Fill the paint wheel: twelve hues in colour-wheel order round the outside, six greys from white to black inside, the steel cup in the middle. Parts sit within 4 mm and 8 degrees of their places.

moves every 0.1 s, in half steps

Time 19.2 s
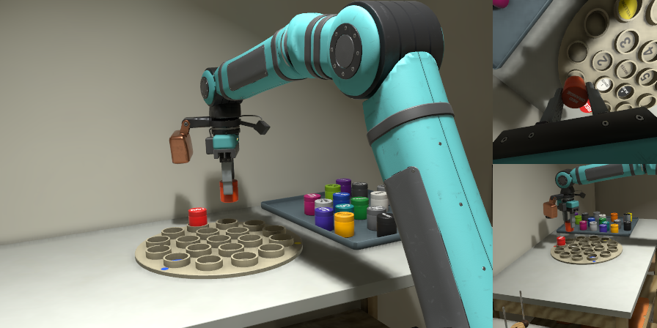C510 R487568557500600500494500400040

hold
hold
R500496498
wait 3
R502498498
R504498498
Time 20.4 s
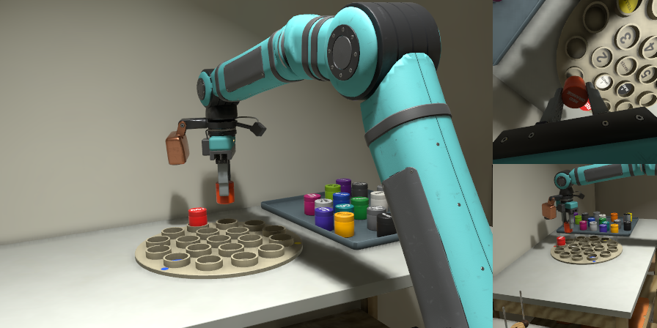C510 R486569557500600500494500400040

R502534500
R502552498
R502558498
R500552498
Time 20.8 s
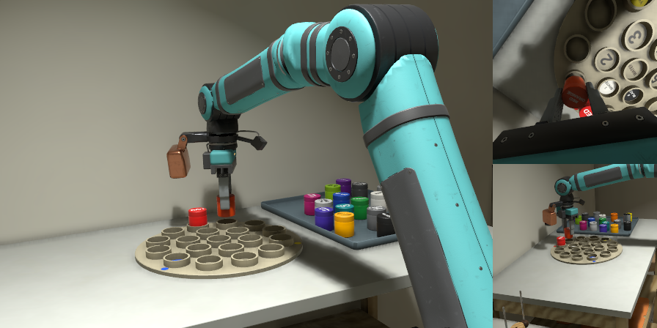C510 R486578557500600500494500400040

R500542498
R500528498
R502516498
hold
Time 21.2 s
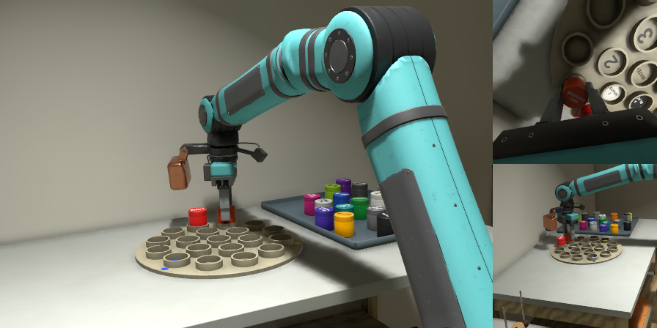C510 R486583557500600500494500400040

hold
hold
R500498498500500500512
R500494498
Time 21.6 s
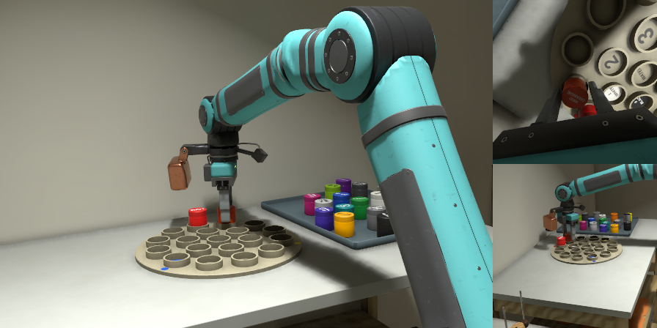C510 R486583557500600500494500400052

R500484498
R504470498
R516446501
R534428502
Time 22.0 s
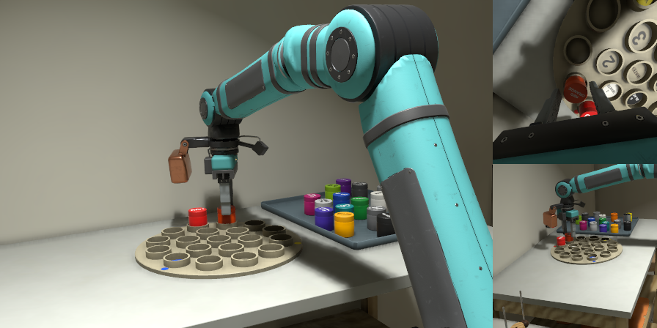C510 R487578557500600500494500400052

R568430506
R600448510500500500508
R621474513
R629488514
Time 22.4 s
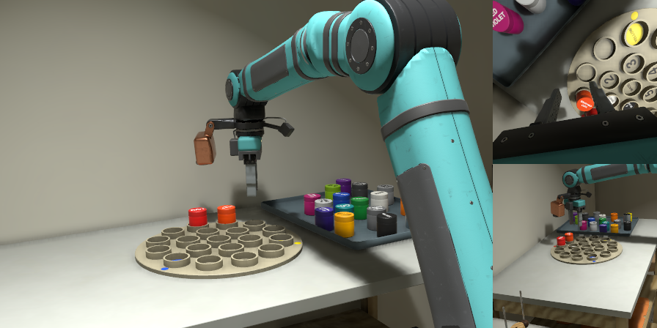C510 R504570559500600500494500400052

R631494514
R631496514
R632498512
R632498512
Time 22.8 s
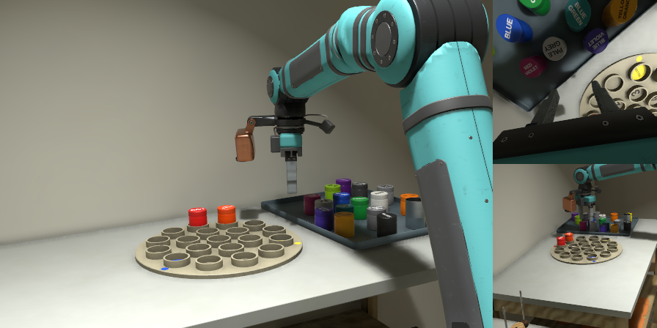C510 R526569562499600500494499400060

R632496512
R631498514
R629498514
R629498514
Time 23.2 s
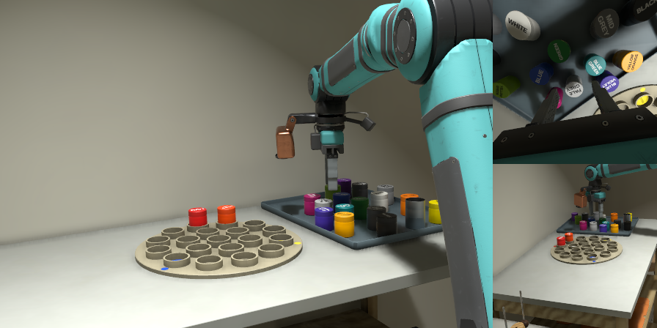C510 R549569565499600500494500400060

R630498512
R632498512
R632498512
R630498512
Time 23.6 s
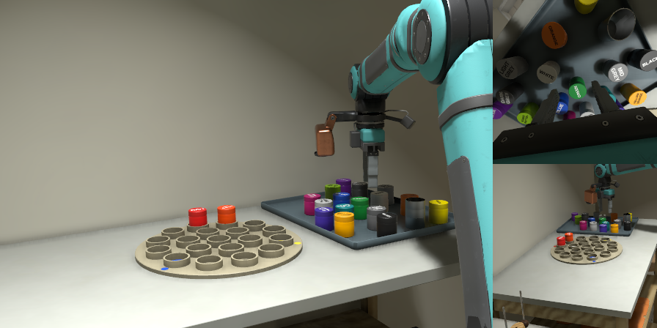C510 R572570567499600500494500400060

R622500511
R612502511
R586502509
R558502505
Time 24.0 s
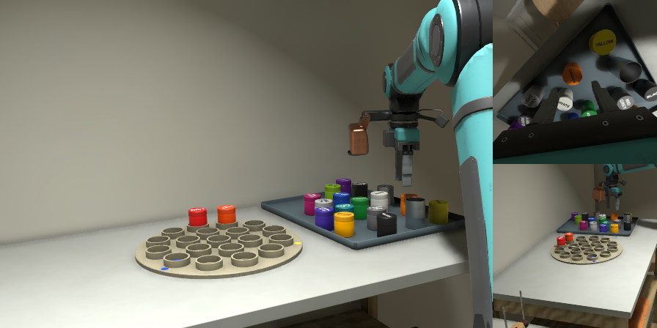C510 R590570569499600500494500400060

R530500502
hold
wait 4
R498498496
hold
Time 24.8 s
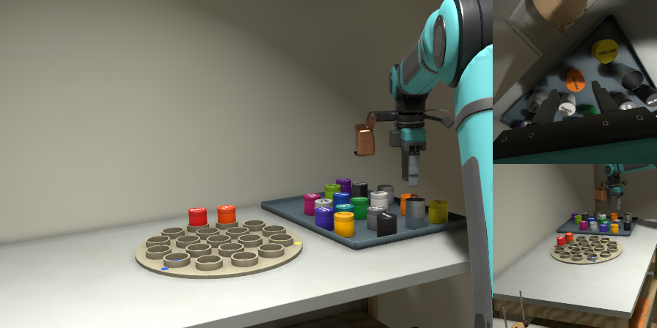C510 R593571570500600500494500400060

hold
hold
R498516498
R498534496
R498554496
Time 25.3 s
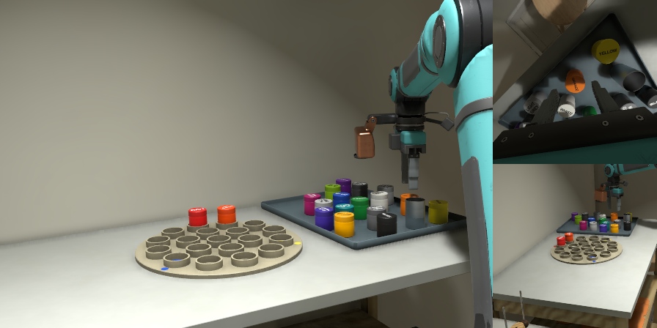C510 R592573569500600500494500400060

R498558496
R498550498
R498536498
R500518498
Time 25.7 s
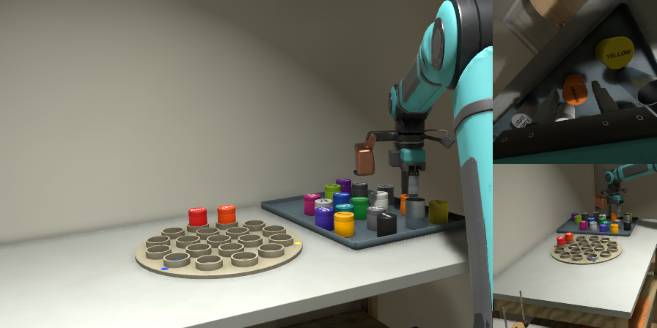C510 R592583569500600500494500400060

R500508496502500500476
hold
R498500498
R498498498500500500500
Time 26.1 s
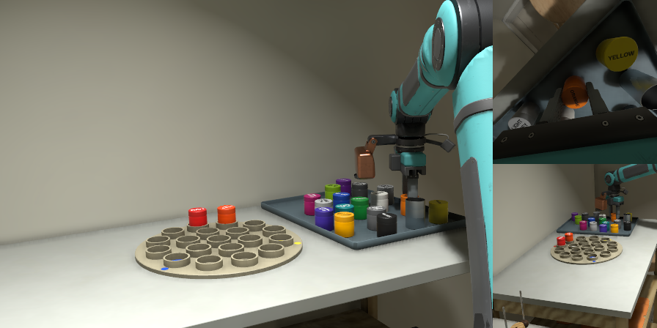C510 R592584569500600500494500400040

hold
hold
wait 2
R500486498500500500504
R498468498
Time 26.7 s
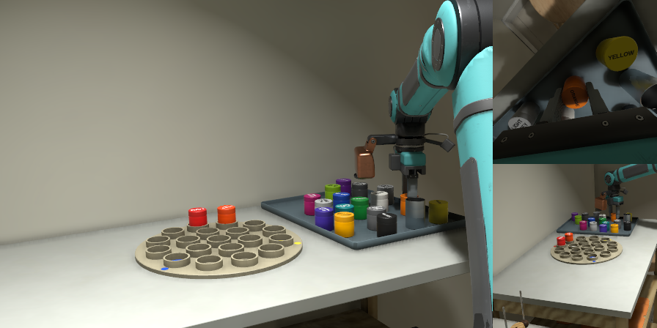C510 R592584569500600500494500400040

R494436498
R484412495
R453410489
R419424481
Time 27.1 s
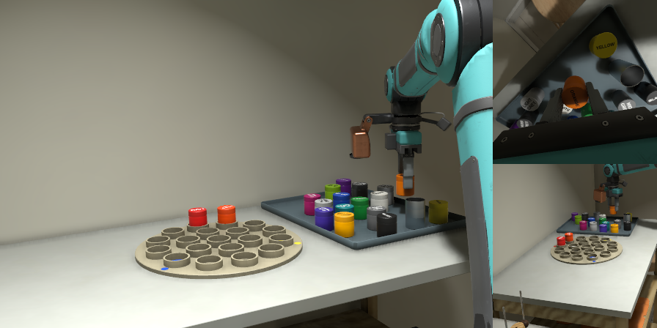C510 R588570568500600500494500400040

R389450477
R375472473
R369488472
R369496472
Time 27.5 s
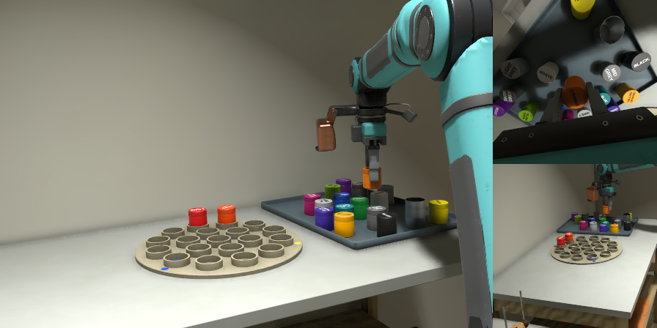C510 R567566564500600500494500400040

R369496472
R369496472
R367496472
R367496472
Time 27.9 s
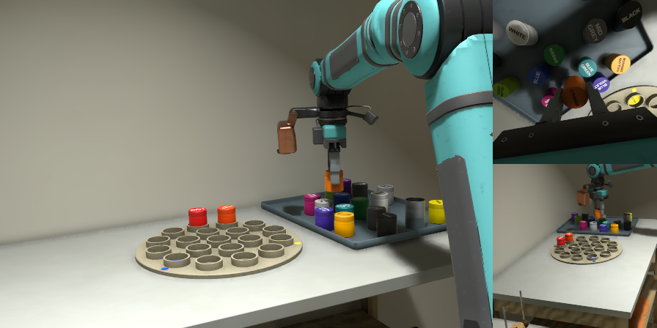C510 R544566560500600500494500400040

R367498472
R369498472
R369500472
R369502472
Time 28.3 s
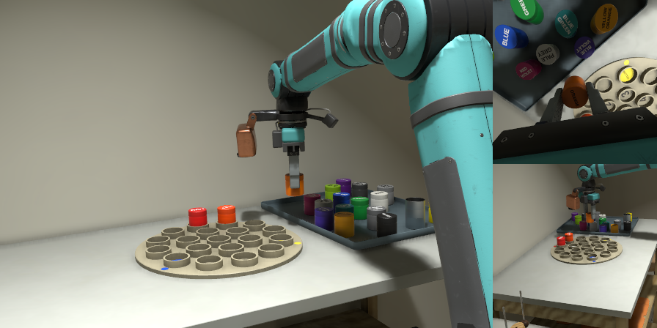C510 R522566555500600500494500400040

R375506475
R387510477
R415510481
R441508486
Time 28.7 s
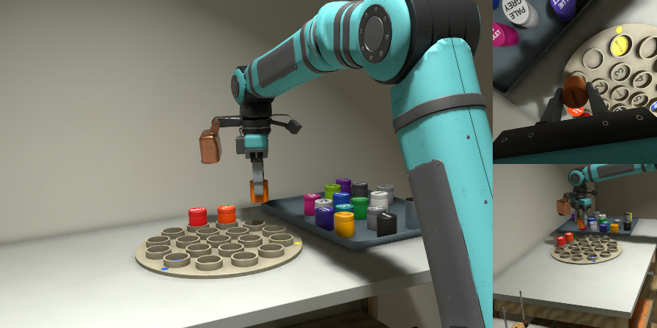C510 R503568552500600500494500400040

R470504492
hold
R498498498
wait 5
R502498500
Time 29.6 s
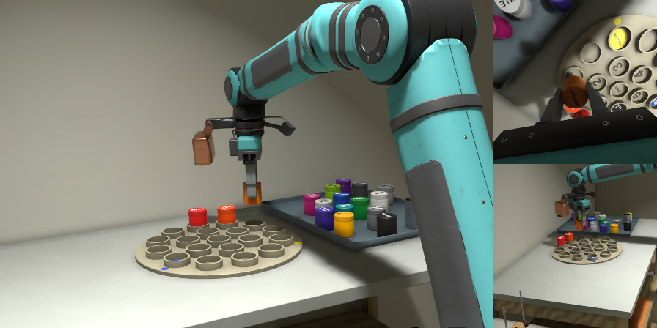C510 R501569551500600500494500400040

hold
hold
hold
R502514498
R502534498
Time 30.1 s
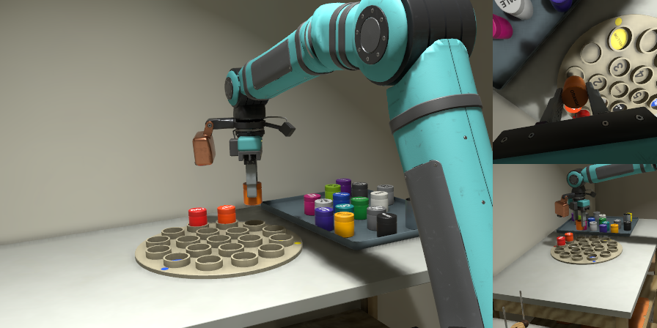C510 R501569552500600500494500400040

R502552498
R500558498
R500554498
R500542498
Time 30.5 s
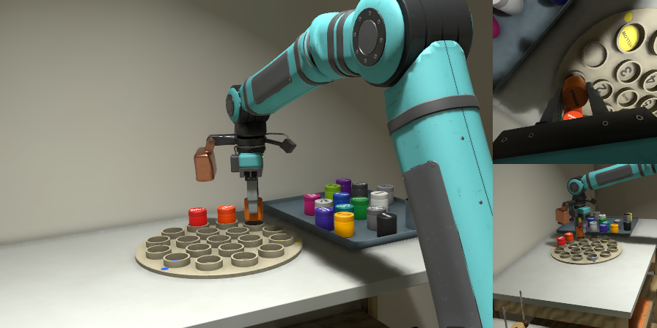C510 R501579552500600500494500400040

R500528498
R500516498
hold
hold
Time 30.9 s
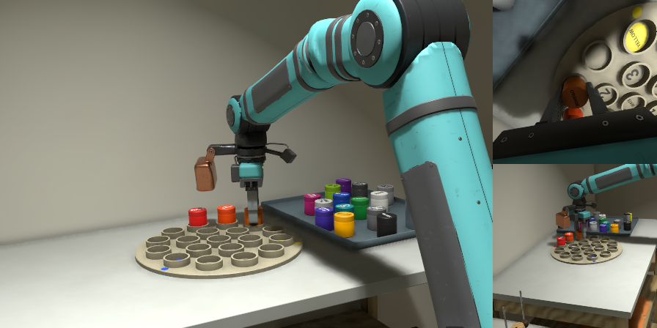C510 R501583552500600500494500400040

hold
R502498498500500500512
R502494498
R502486498
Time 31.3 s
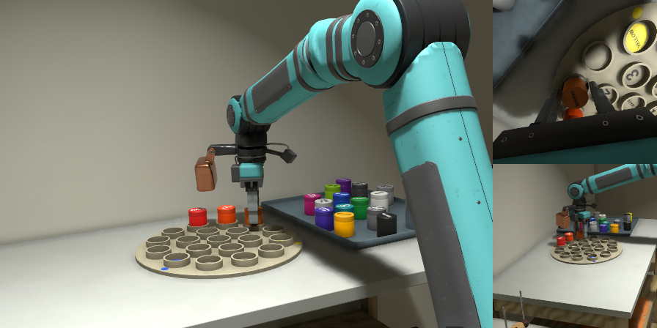C510 R501583552500600500494500400052

R502470498
R512446493
R529426488
R564430476
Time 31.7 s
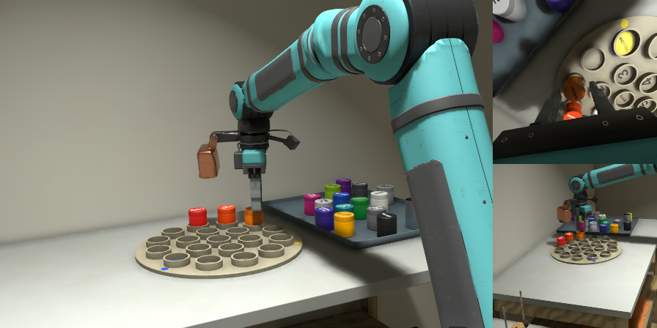C510 R504574551500600500494500400052

R594448466500500500508
R617472457
R621486455
R623496455
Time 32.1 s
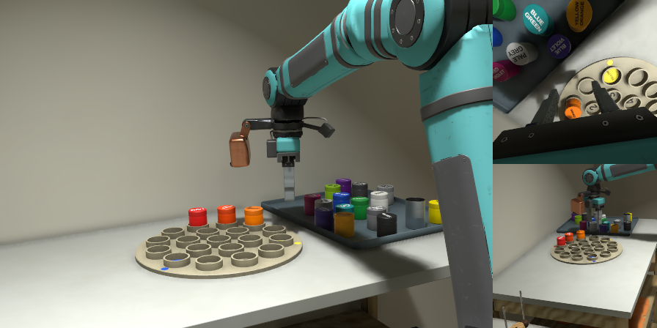C510 R523569544499600500494500400060

R623500455
R619502455
R607504458
R582504469
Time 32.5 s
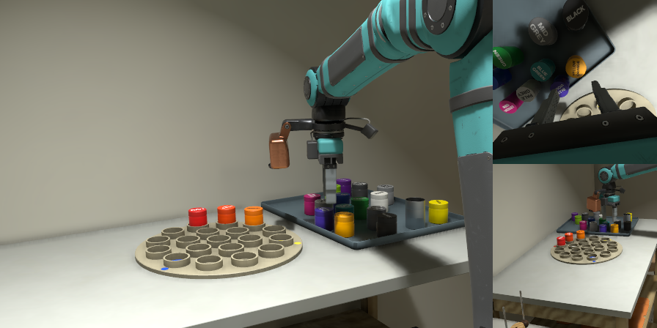C510 R543570537499600500494500400060

R555502479
R531500488
hold
hold
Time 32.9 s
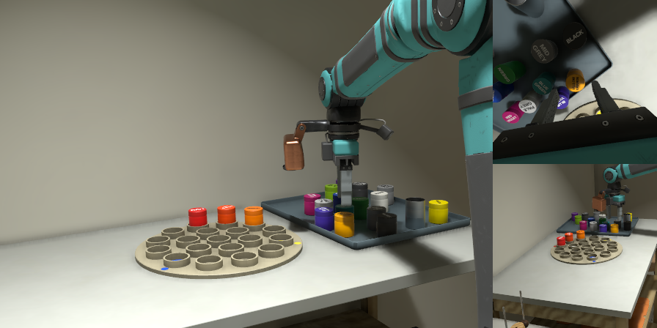C510 R549571535500600500494500400060

hold
R500516498
R500536496
R500554496
R500560498
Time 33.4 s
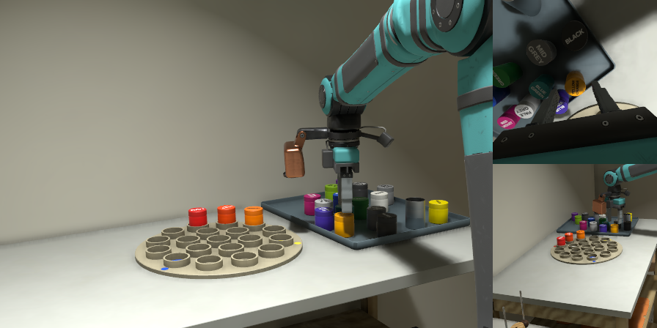C510 R549576535500600500494500400060

R500550498
R500538498
R500520498
R500508498502500500476
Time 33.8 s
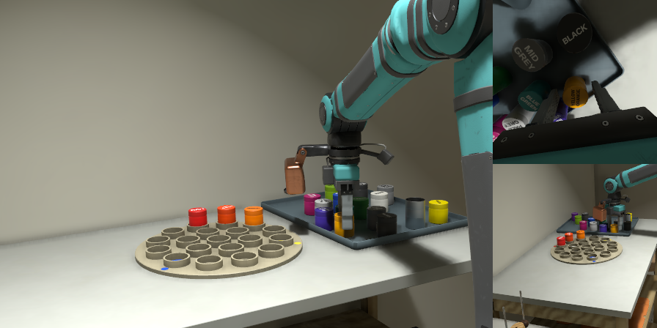C510 R549584535500600500494500400060

R498502498
R498500496
hold
R500500498
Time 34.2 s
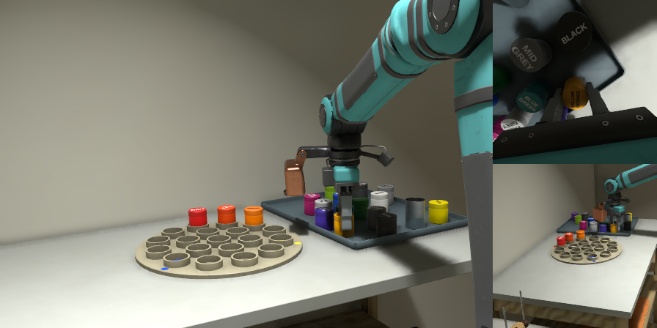C510 R549584535500600500494500400040

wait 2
R500486498500500500504
R498468498
R494436498
R482412499
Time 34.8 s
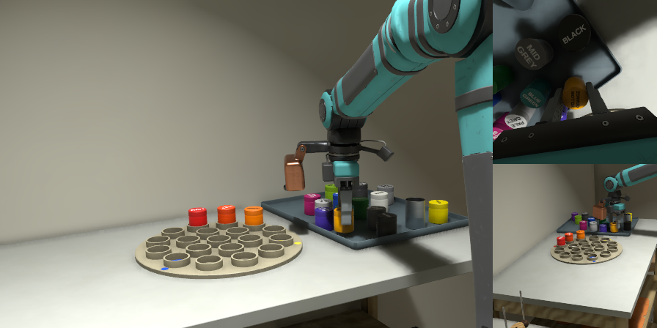C510 R548580535500600500494500400040

R450408505
R413424509
R383454513
R371478512
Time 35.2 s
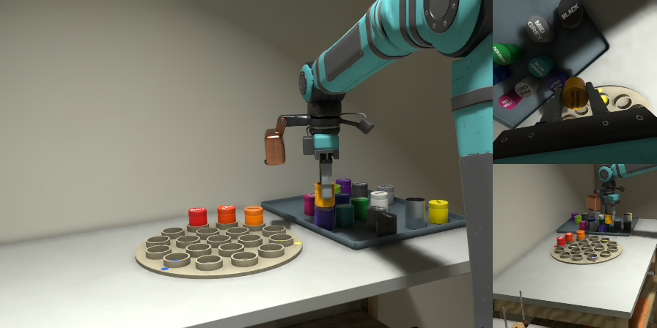C510 R536567536500600500494500400040

R373498513
R383508511
R409514509
R438510506
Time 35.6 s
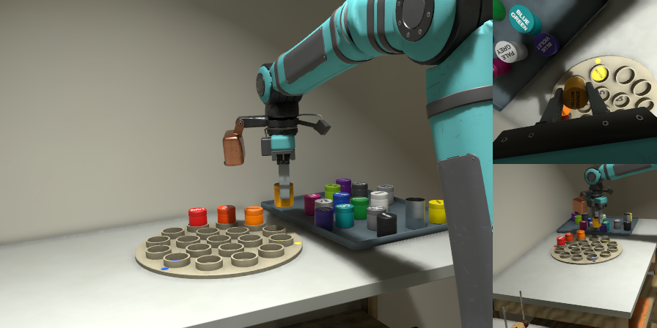C510 R516568538500600500494500400040

R466506502
hold
R496498498
hold
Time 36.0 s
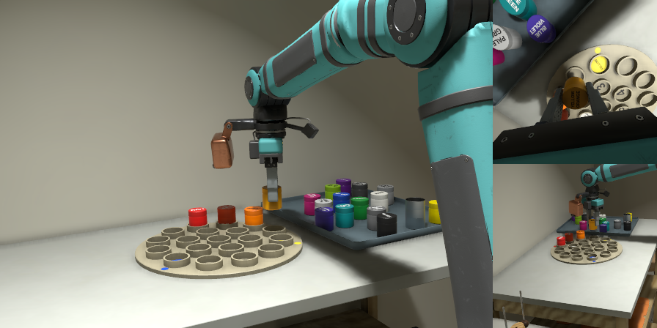C510 R512569539500600500494500400040

hold
R502516498
R502534496
R502552496
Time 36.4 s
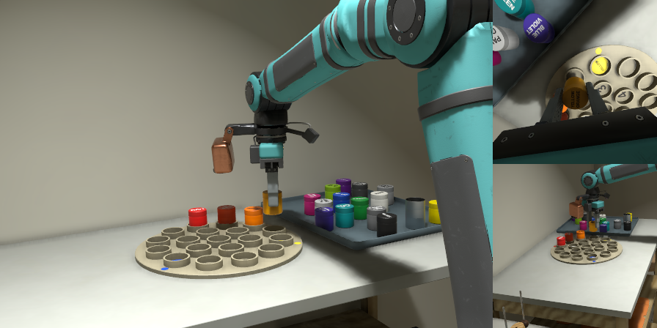C510 R512572539500600500494500400040

R502558498
R502552498
R500542498
R500528498
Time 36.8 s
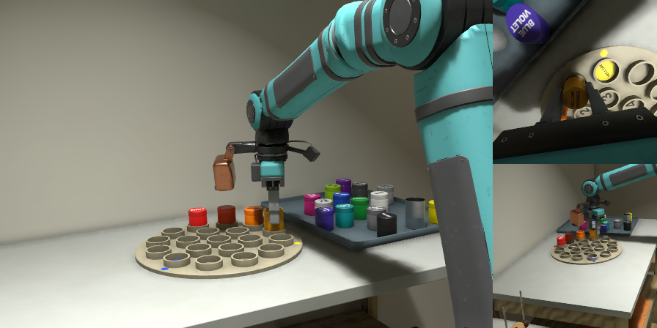C510 R512581539500600500494500400040

R500518498
hold
hold
hold
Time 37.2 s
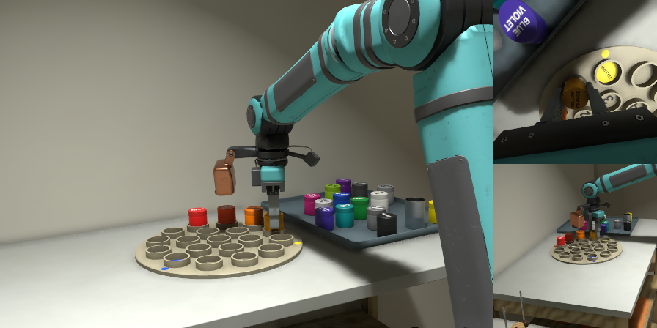C510 R512583539500600500494500400040

R500498498500500500512
R500494498
R500484498
R502470498
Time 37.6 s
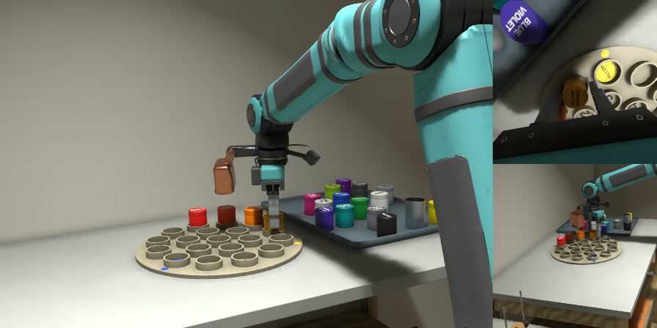C510 R512582539500600500494500400052

R510444501
R522424501
R554422507
R587438511500500500508
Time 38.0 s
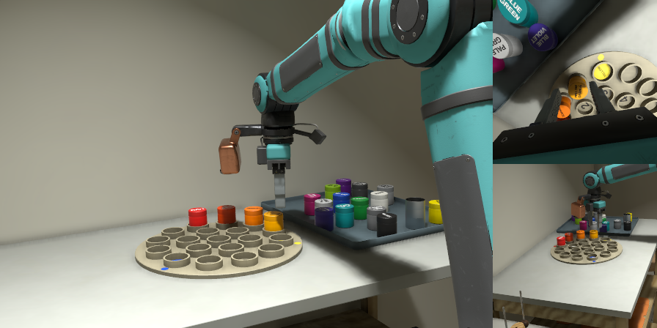C510 R517571539500600500494500400052

R615462515
R625482515
R627492516
R629496516
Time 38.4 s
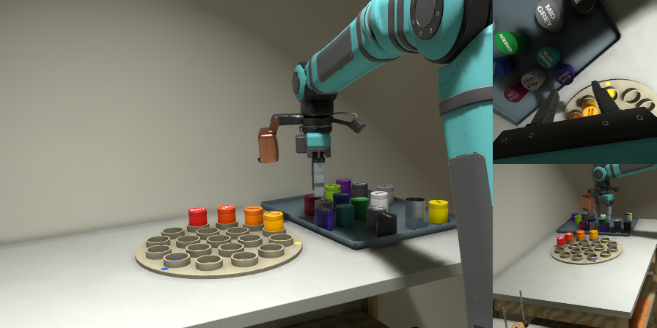C510 R538567543499600500494500400060

R629496516
R629498516
R629498516
R629498516
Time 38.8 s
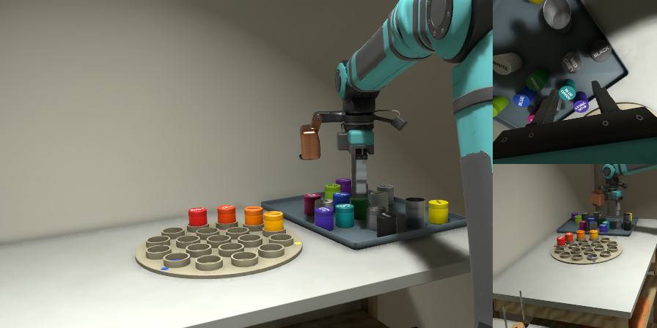C510 R561567546499600500494500400060

R629498516
R627498516
R627500516
R625504515
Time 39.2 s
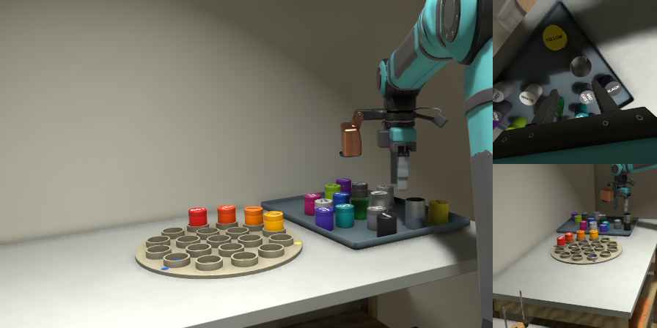C510 R583568549499600500494500400060

R619510515
R607512512
R582512509
R556510505
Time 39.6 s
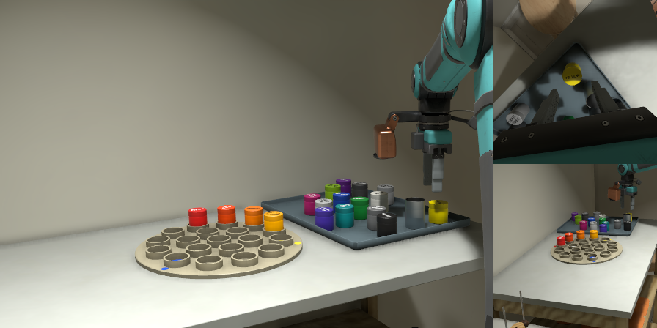C510 R601570551499600500494500400060

R528504502
R512500501
hold
hold
hold
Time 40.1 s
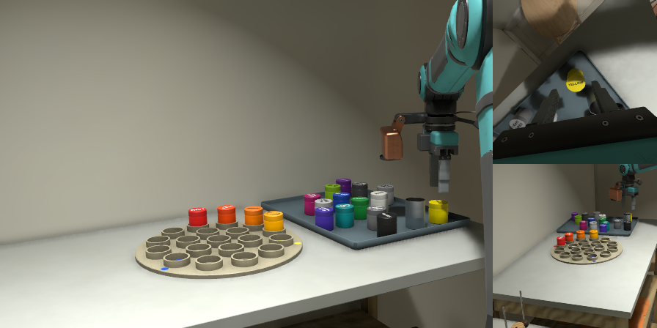C510 R603571552500600500494500400060

hold
hold
R498496496
R496496496
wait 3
R500516498
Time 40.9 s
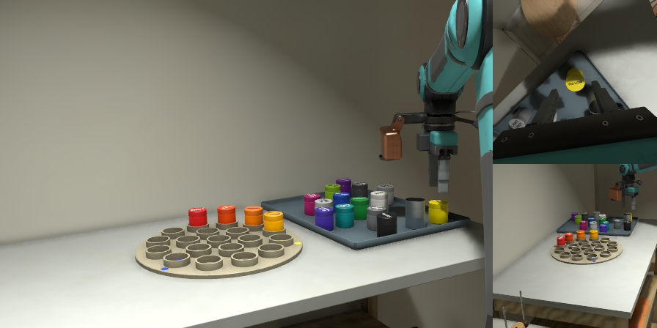C510 R603571552500600500494500400060

R500536496
R500554496
R498558498
R498548498
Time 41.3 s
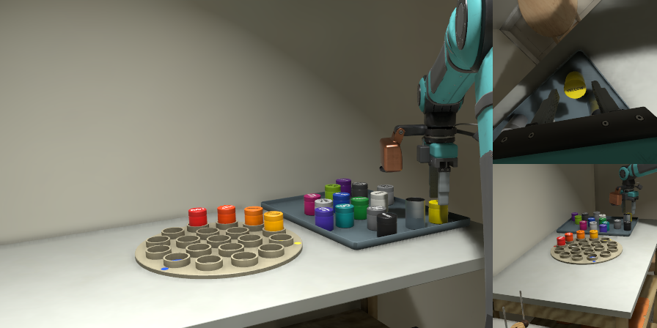C510 R603579551500600500494500400060

R498536498
R500520498
R500510498500500500476
hold
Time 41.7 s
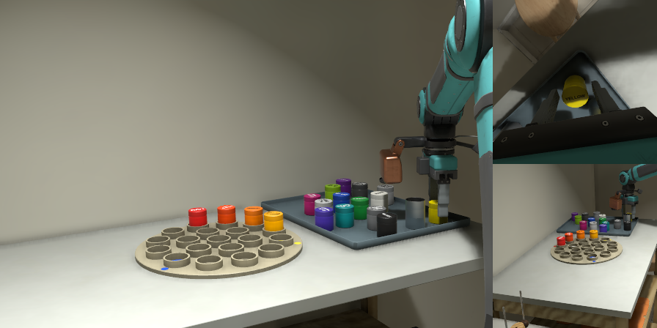C510 R603584551500600500494500400060

R498500498
hold
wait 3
R500486496500500500504
R500470496
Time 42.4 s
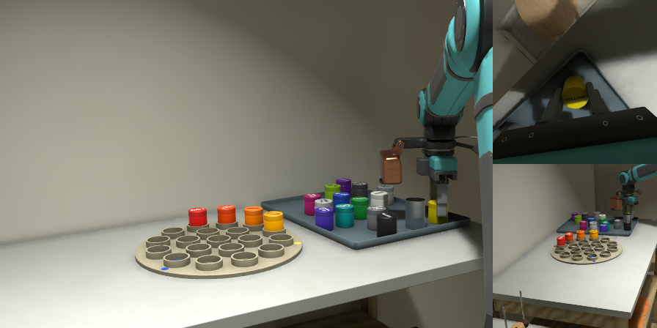C510 R603584551500600500494499400040

R500438498
R496412498
R480394493
R461394484
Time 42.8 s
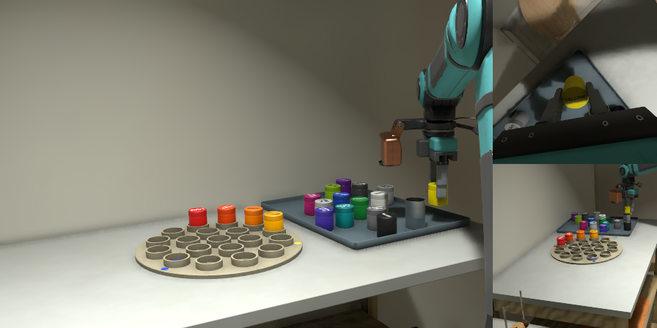C510 R602572551500600500494500400040

R429414474
R402440466
R384470461
R376486459
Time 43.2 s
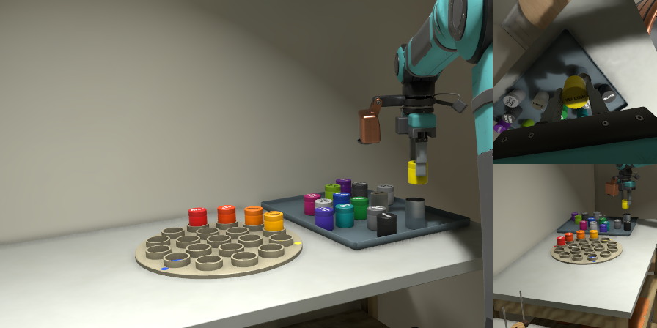C510 R588560546500600500494500400040

R376494459
R376496459
R376498459
R374498456
